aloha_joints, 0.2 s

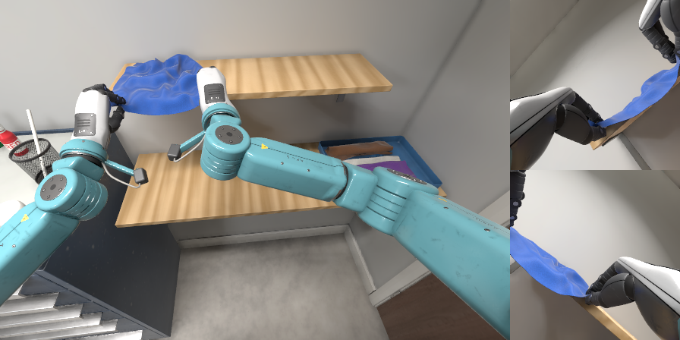R joints 63 8 -70 97 -29 -76 73, 604 32 349, 82 4 -57, 57 2 82, 0, tips 14 42 125, 20 52 126, 5 49 126. L joints 28 41 -34 118 -42 -44 78, 587 228 346, 93 -1 -38, -38 1 -93, 1, tips 15 -36 125, 21 -51 126, 4 -53 126. Torso joints 378. Base. Camera 124 -9 613, 67 -8 -74, -12 -99 0
[0.497, 0.711, -0.600, 2.062, -0.736, -0.768, 1.355, 0.01, 0.015, -0.036, 0.125, 0.021, -0.051, 0.126, 0.004, -0.053, 0.126, 1.094, 0.135, -1.219, 1.696, -0.508, -1.334, 1.281, 0.00, 0.014, 0.042, 0.125, 0.020, 0.052, 0.126, 0.005, 0.049, 0.126, 0.378, 0.000, 0.000, 0.000]

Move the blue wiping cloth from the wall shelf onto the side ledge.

[0.491, 0.708, -0.600, 2.063, -0.744, -0.768, 1.356, 0.00, 0.015, -0.042, 0.125, 0.021, -0.048, 0.125, 0.004, -0.047, 0.126, 1.092, 0.134, -1.220, 1.693, -0.505, -1.334, 1.282, 0.00, 0.018, 0.066, 0.116, 0.019, 0.034, 0.118, 0.005, 0.040, 0.122, 0.378, 0.000, 0.000, 0.000]
